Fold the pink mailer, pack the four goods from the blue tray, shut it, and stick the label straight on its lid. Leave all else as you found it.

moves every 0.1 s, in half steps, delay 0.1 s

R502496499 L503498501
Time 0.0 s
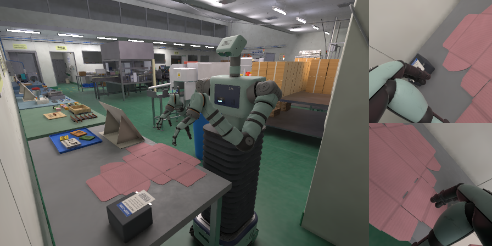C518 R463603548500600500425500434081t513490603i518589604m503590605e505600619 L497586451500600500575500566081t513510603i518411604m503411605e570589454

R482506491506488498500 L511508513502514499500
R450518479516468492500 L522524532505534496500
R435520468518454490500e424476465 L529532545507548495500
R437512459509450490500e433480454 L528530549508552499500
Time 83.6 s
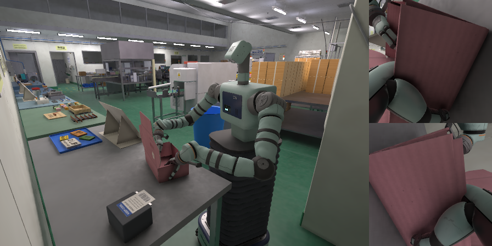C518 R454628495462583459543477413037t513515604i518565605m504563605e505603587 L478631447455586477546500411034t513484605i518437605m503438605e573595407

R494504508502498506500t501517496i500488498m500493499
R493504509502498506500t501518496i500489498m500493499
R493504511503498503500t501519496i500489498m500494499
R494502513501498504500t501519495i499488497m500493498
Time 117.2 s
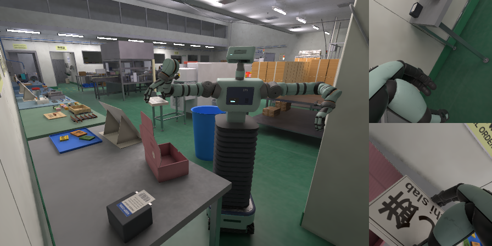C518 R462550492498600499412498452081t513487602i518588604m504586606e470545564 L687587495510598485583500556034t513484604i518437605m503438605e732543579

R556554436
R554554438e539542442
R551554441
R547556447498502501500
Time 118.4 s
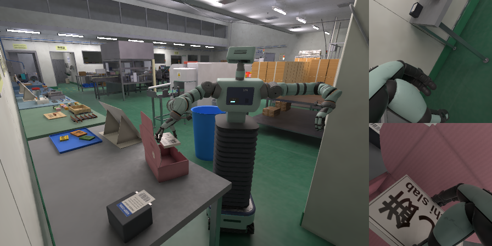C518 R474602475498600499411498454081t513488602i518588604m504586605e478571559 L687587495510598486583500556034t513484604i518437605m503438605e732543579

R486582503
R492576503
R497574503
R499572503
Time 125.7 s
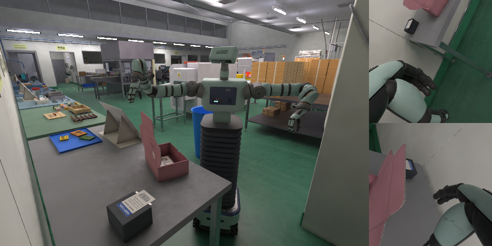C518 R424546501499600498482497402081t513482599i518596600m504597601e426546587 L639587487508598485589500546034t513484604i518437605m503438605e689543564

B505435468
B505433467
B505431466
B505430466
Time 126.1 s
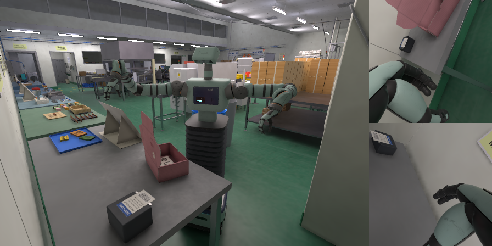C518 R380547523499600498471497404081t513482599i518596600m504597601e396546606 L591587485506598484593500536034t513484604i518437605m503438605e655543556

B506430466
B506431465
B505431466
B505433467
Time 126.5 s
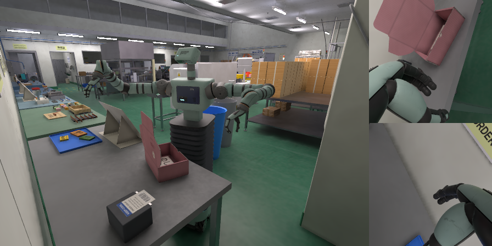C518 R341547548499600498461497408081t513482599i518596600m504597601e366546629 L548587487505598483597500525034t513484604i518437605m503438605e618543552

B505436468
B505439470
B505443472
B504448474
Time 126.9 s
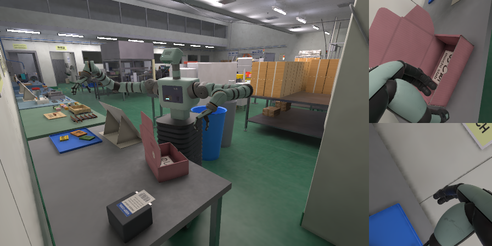C518 R313547572499600497454497411081t513482599i518596600m504597601e342546652 L513587493503598483599500517034t513484604i518437605m503438605e586543551

B504453477
B504458480
B503465483
B502471485
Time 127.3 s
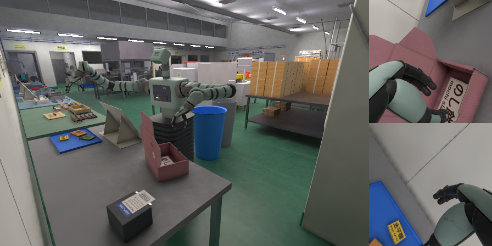C518 R289547594499600498447497415081t513482599i518596600m504597601e327546669 L483587501502598482600500510034t513484604i518437605m503438605e564543553

B502477489
B502485493
R506494498 B501492496
hold
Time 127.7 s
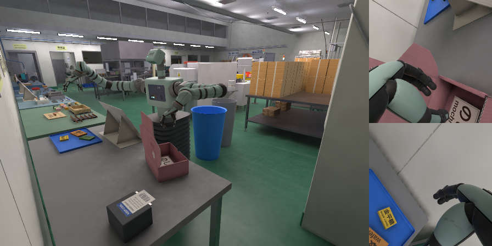C518 R282547602499600497445497416081t513482599i518596600m504597601e321546675 L473587504502598482600500507034t513484604i518437605m503438605e555543554

hold
hold
hold
hold
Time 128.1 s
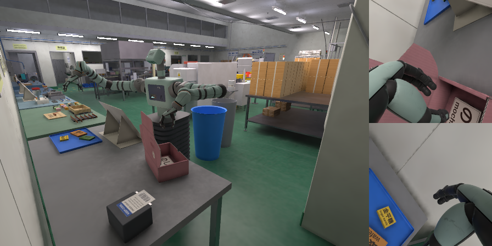C518 R283546601499600498445497417081t513482599i518596600m504597601e321546676 L474587503501598483600500507034t513484604i518437605m503438605e555543554

hold
hold
hold
hold
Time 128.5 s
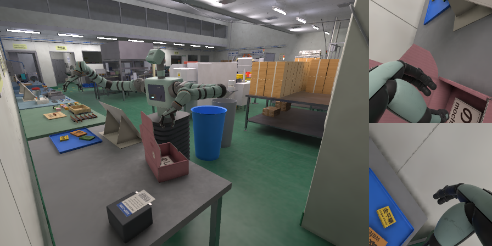C518 R282547601499600498445497416081t513482599i518596600m504597601e321546675 L474587504501598482600500507034t513484604i518437605m503438605e555543554

R499536503t500505503i500497503m500495503
R495578504
R492592507t500504502m500498501
R492590507i500496501m500499500
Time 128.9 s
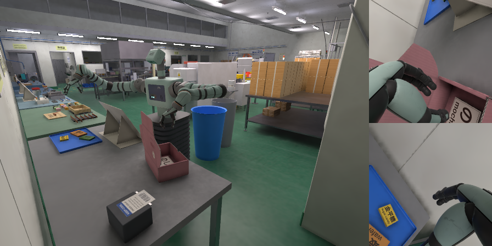C518 R281561602499600498445497417081t512486602i518594602m504593604e322554679 L474587504501598483600500507034t513484604i518437605m503438605e555543554

R493590505e510556511
R495590504i500499500e513560508
R495590504e515558507
R495588504
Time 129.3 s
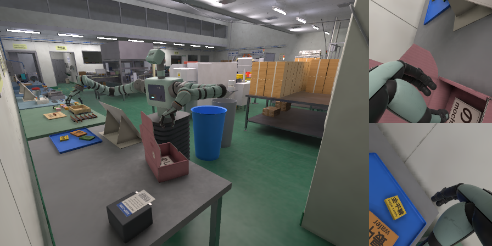C518 R279582602499600498445497416081t512487602i518592603m504593604e325567682 L474587504501598483600500507034t513484604i518437605m503438605e555543554

R495586504
R495586504
R495578504
R495562504
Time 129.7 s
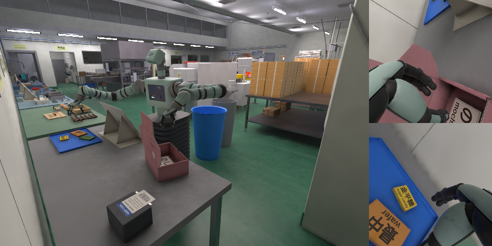C518 R278599603499600498445498416081t512487602i518592603m504593604e329577683 L474587504501598483600500507034t513484604i518437605m503438605e555543554

R499534503
R503510501
hold
hold
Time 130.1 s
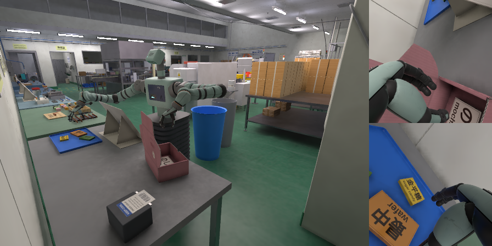C518 R278606603499600498445497417081t512487602i518592603m504593604e330579683 L474587504501598482600500507034t513484604i518437605m503438605e555543554

hold
R501496502
R499494503
hold
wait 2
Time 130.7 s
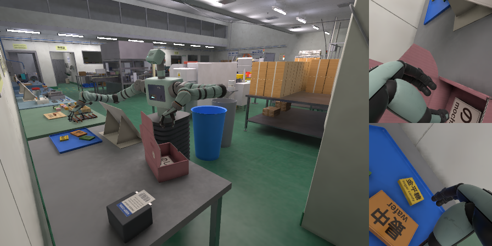C518 R277605603499600498445497417081t512487602i518592603m504593604e330579683 L474587504501598482600500507034t513484604i518437605m503438605e555543554

R507532485
R512568468
R512580462
R513576464
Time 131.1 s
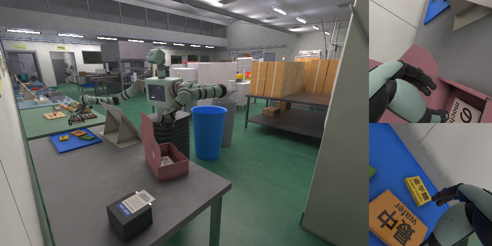C518 R279618597499600498445498417081t512487602i518592603m504593604e332585678 L474587504501598482600500507034t513484604i518437605m503438605e555543554

R509566478
R504554494
R503540501
R501528502
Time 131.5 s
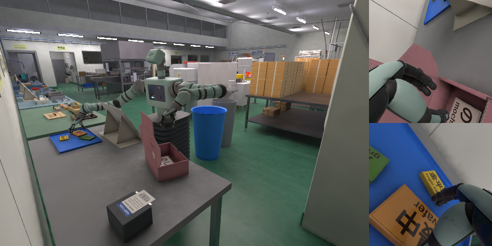C518 R280631594499600498445498416081t512487602i518592603m504593604e335590675 L474587504501598482600500507034t513484604i518437605m503438605e555543554

R501514502
hold
hold
hold
Rt500505502i500496502m500495502
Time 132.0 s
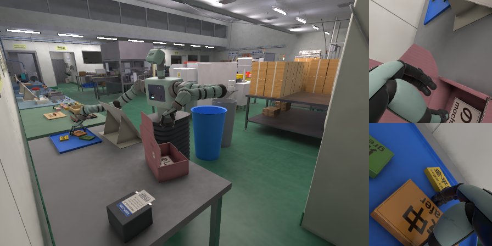C518 R280633594499600498445497416081t512487602i518592603m504593604e336591674 L474587504501598483600500507034t513484604i518437605m503438605e555543554

hold
Rt500505502i500496502
R501498502t500504501i500496501m500496500
Rm500495500
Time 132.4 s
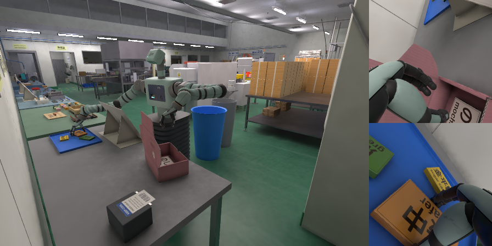C518 R280633594499600498445497417081t512490603i518587605m504588605e336591674 L474587504501598483600500507034t513484604i518437605m503438605e555543554

Rt500503501i500494500m500495500
Rt500506501i500494500m500494500
Rt500508501i500495500m500494500
Ri500494500m500494500
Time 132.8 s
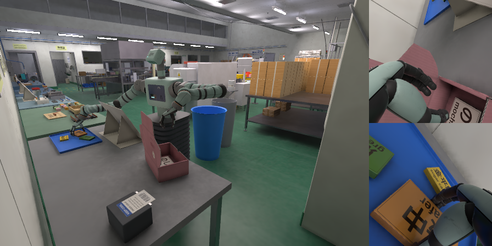C518 R280633594499600498445497417075t512493604i518580605m504582605e336591674 L474587504501598483600500507034t513484604i518437605m503438605e555543554

Rt500502500i500499500m500494500
Rm500494500
Rt500507501i500496500m500499500
Rt501519502i500489501m500496500
Rt501529501i500483500m500493500
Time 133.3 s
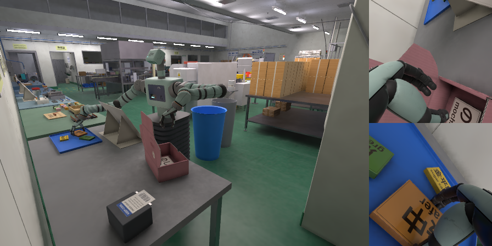C518 R280633594499600498445498417071t512495604i518578605m504579605e335591674 L474587504501598482600500507034t513484604i518437605m503438605e555543554

Rt501532500i500482500m500491500
R501498502t502532500i499481500m500490500
Ri499481499e505506496
R498496501
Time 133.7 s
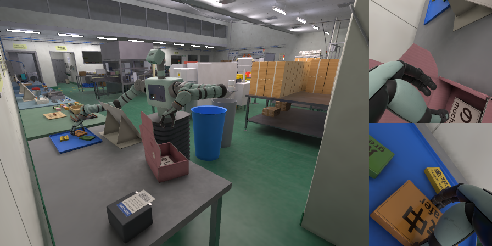C518 R280633594499600498445498416068t512497604i518577605m504578605e336591674 L474587504501598483600500507034t513484604i518437605m503438605e555543554

hold
R501494502
R503490501
R501488502
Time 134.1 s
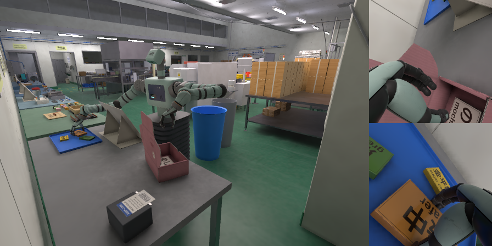C518 R280632594499600498445497417068t513497604i518578605m504578605e336591674 L474587504501598483600500507034t513484604i518437605m503438605e555543554

R501474502
R501454502
R501432502
R501412502
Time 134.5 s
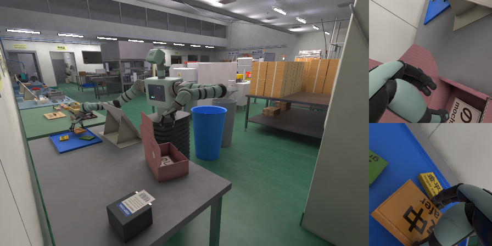C518 R280620594499600498445497417068t513497604i518578605m504578605e334588675 L474587504501598483600500507034t513484604i518437605m503438605e555543554

R503398503
R502394506
R503392508
R503388509
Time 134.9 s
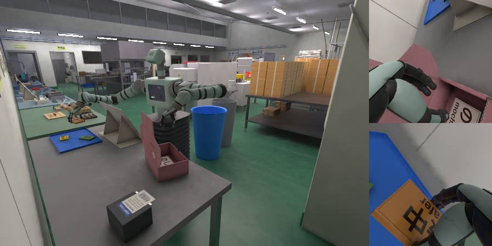C518 R280597595498600498445497417068t513497604i518578605m504578605e328578677 L474587504501598483600500507034t513484604i518437605m503438605e555543554

R503388509t501529499
R503388509e480446490
R503388509
R503390509
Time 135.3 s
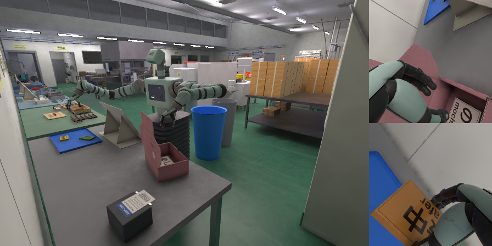C518 R281573597498600498445497417068t513497604i518578605m504578605e324565676 L474587504501598482600500507034t513484604i518437605m503438605e555543554

R503390509
R503390509
R503400509
R503416508
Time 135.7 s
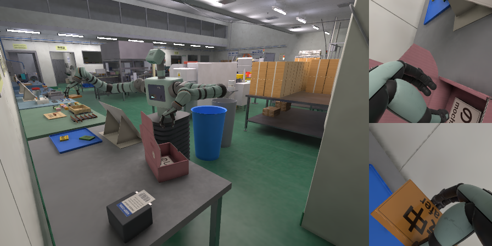C518 R281553598499600498445497417068t513497604i518578605m504578605e321550673 L474587504501598482600500507034t513484604i518437605m503438605e555543554

R502444506e497474480
R501474504e499490490
Re499496498
hold
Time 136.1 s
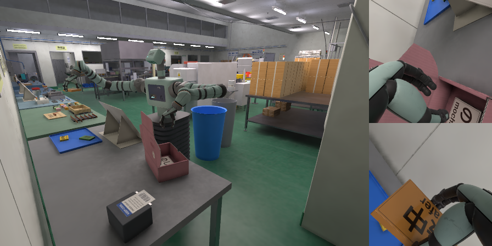C518 R282546599499600498445498416068t513497604i518578605m504578605e321546671 L474587503501598483600500507034t513484604i518437605m503438605e555543554

hold
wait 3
R503500501
hold
hold
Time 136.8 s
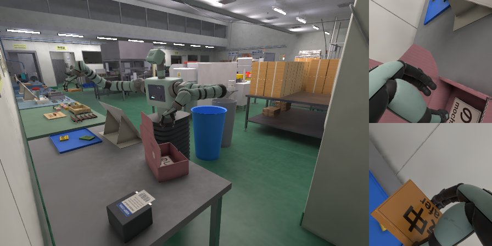C518 R282546599499600498445497417068t513497604i518578605m504578605e321547672 L474587504501598483600500507034t513484604i518437605m503438605e555543554

R501496504
hold
B500504502
Rt500529499i500480499m500490499 B499510505
B498517508
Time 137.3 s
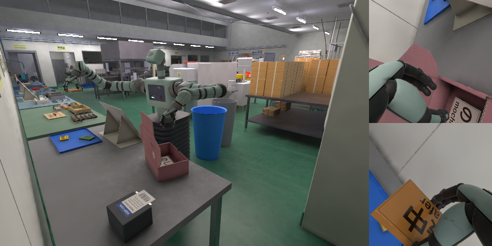C518 R283547597499600497446497416068t512497604i518578605m504578605e322547670 L476587503502598482600499508034t513484604i518437605m503438605e557543554

R511492496501500502500 B497525512
B496532516
B495538519
B495544522
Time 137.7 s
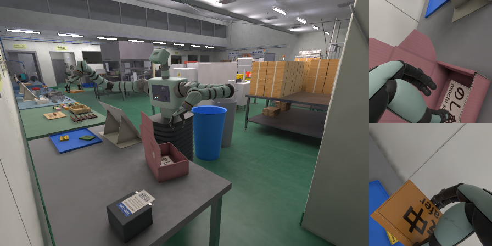C518 R298546582499600498450497414068t511497604i518577605m504578605e333547657 L495587498502598483599500513034t513484604i518437605m503438605e574543552

B494549524
R503496501 B493554527
B492558529
B492562531
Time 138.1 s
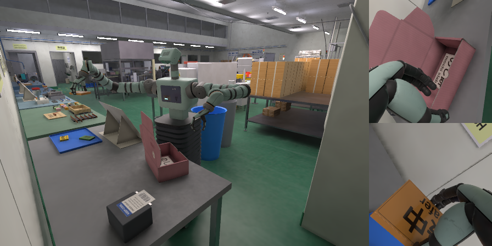C518 R324546559499600498457497410068t511497604i518577605m504578605e353547636 L527587490504598483598500521034t513484604i518437605m503438605e602543551

B492565533
B491568534
B490569534
Rt502529499 B491569534
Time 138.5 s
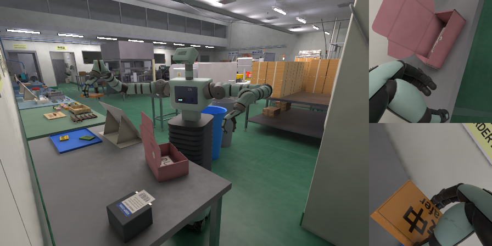C518 R361546532499600498467498406068t511497604i518577605m504578605e381547612 L570587485506598483595500531034t513484604i518437605m503438605e637543554

B491569534
B490569534
B491567534
B492565533
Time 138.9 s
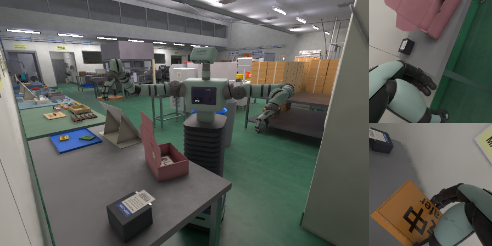C518 R406546507499600497478497402068t512497604i518577605m504578605e412547591 L619587485507598484591500542034t513484604i518437605m503438605e673543560

B492562531
B492558529
Rt503529499i499480499 B493554527
B494548524
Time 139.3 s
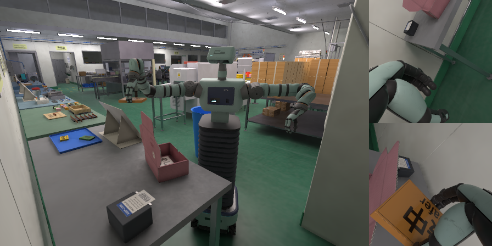C518 R437546492499600497486497401068t512497604i518577605m504578605e441547575 L651587488508598485587500549034t513484604i518437605m503438605e703543568

B495542521
B495537518
B496531515
B497524512
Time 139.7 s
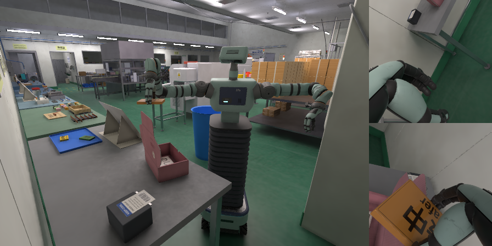C518 R462546483499600497492497400068t513497604i518577605m504578605e459547567 L677587492509598485584500554034t513484604i518437605m503438605e722543575

B498517508
B499509505
hold
hold
